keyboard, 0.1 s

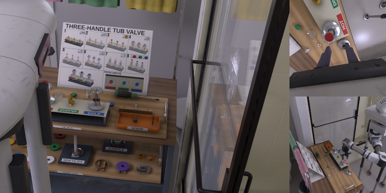R -375 678 1213, -1 100 -1, -27 -1 -96, 39. Base. Camera 1700, 3 52 85, 100 -7 0

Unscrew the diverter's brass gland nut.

> d9 r2 e10 x1
